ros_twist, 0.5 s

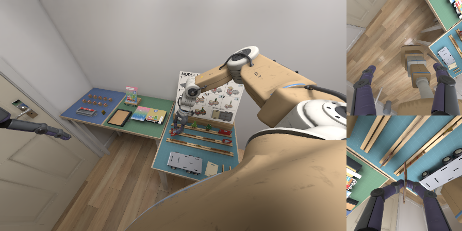R 396 -304 971, 3 26 -97, -99 12 1, 0, tips 0 -6 145, 0 8 146. L 377 161 1306, 0 0 -100, 0 -100 0, 126, tips 0 75 146, 0 -74 147. Base. Head -36 48. Camera 80 -48 1566, 54 -39 -75, -59 -81 0

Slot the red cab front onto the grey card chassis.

right_twist: {linear: {x: -0.135, y: 0.141, z: -0.019}, angular: {x: 0.01, y: 0.02, z: 1.14}}
right_gripper: {position: 0.000}
right_thumb: {thumb_x: 0.000, thumb_y: 0.000, thumb_z: 0.000}
right_index: {index_x: 0.000, index_y: 0.000, index_z: 0.000}
left_twist: {linear: {x: 0.000, y: 0.000, z: 0.000}, angular: {x: 0.00, y: 0.00, z: 0.00}}
left_gripper: {position: 0.126}
left_thumb: {thumb_x: 0.000, thumb_y: 0.000, thumb_z: 0.000}
left_index: {index_x: 0.000, index_y: 0.000, index_z: 0.000}
cmd_vel: {linear: {x: 0.000, y: 0.000}, angular: {z: 0.000}}
head: {pan: 0.00, tilt: 0.00}
